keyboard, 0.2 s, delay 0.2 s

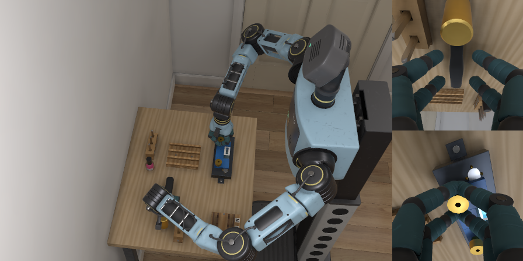R 98 1554 1022, 1 100 0, 90 -1 -43, 0, tips 19 -4 129, 19 3 130, -19 4 130, -19 -3 129. L -108 1532 737, 4 94 35, -100 1 9, 32, tips 19 24 131, 19 -24 131, -19 -24 131, -19 24 131. Base. Camera 1606, 0 82 57, 100 0 0

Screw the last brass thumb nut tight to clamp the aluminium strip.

R> e24
